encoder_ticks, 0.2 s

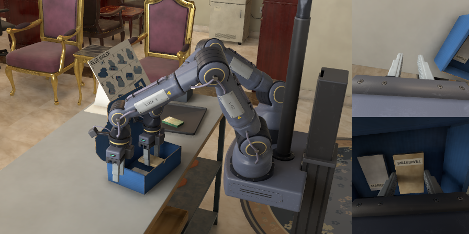R joints -41 67 2 71 -20 57 66, 448 162 42, 0 0 -100, -19 -98 0, 54. L joints 24 22 -3 92 -19 55 -12, 445 442 138, 7 1 -100, 11 -99 0, 30. Torso joints 534. Base. Camera -143 1520 945, 31 -84 -44, -94 -35 2
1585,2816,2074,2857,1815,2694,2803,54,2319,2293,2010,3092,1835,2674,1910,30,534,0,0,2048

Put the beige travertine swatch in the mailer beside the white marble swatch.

1589,2837,2069,2859,1812,2668,2804,45,2319,2294,2010,3092,1835,2674,1910,30,535,0,0,2048
